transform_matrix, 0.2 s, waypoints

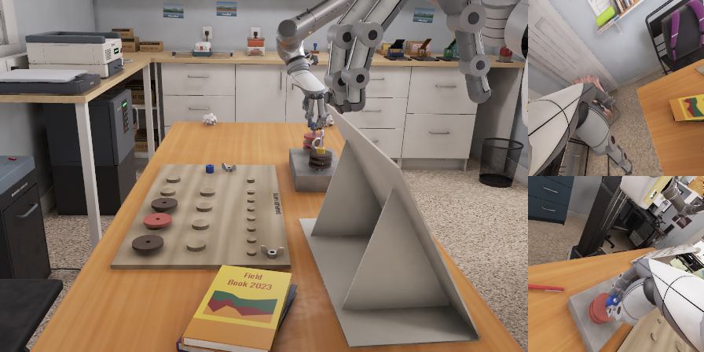R 345 -611 130, 0 0 -100, -26 97 0, 15, tips 16 34 134, 25 65 135, 7 65 136, -11 45 62. L 638 283 388, 0 0 -100, -100 0 0, 104, tips 9 10 133, 25 -112 135, 6 -113 135, -11 -113 131. Base. Camera 864 626 453, -27 -90 -34, -96 28 2
right matrix: -0.966 -0.259 -0.005 0.345 -0.259 0.966 0.001 -0.611 0.004 0.002 -1.000 0.130; gripper: 0.015; thumb: 0.016 0.034 0.134; index: 0.025 0.065 0.135; middle: 0.007 0.065 0.136; ring: -0.011 0.045 0.062
left matrix: 0.000 -1.000 -0.003 0.638 -1.000 0.000 0.001 0.283 -0.001 0.003 -1.000 0.388; gripper: 0.104; thumb: 0.009 0.010 0.133; index: 0.025 -0.112 0.135; middle: 0.006 -0.113 0.135; ring: -0.011 -0.113 0.131
base: 0.000 0.000 0.000

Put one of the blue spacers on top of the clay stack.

right matrix: -0.966 -0.259 -0.004 0.346 -0.259 0.966 0.000 -0.611 0.004 0.001 -1.000 0.116; gripper: 0.000; thumb: 0.014 0.042 0.132; index: 0.025 0.060 0.134; middle: 0.006 0.062 0.134
